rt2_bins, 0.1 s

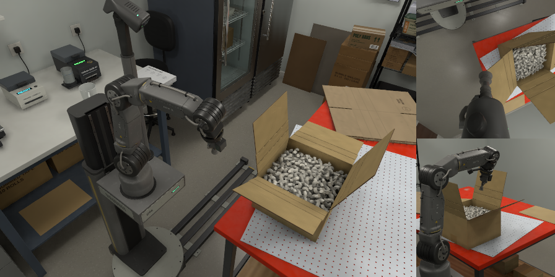R 423 79 479, -9 29 -95, 5 96 29, 40. Base. Camera 844 -506 1149, -46 60 -65, 79 62 1

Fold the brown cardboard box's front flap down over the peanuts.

0 139 124 115 137 133 127 0 128 128 128
